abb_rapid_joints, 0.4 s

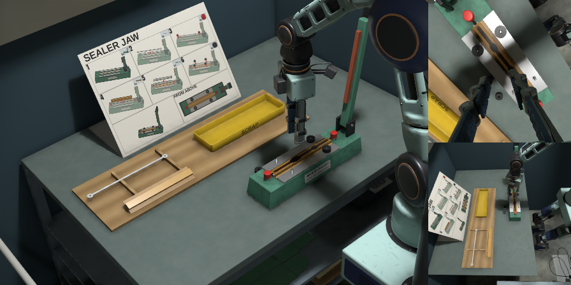R joints 19 18 14 114 -6 48 111, 453 -46 133, 1 0 -100, -93 38 -1, 36. Torso joints 371. Base. Camera -523 875 1151, 65 -45 -61, -61 -79 -8
MoveAbsJ [18.6,17.6,14.2,114.4,-5.7,48.2,111.0], vmax, fine, tool0;
g_MoveTo 35.6;
Set_torso [371.2];
Set_base [0.0,0.0,0.0];

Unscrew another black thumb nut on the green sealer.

MoveAbsJ [16.5,14.0,4.6,119.3,-1.7,46.4,150.6], vmax, fine, tool0;
Set_base [-0.2,-0.2,0.0];
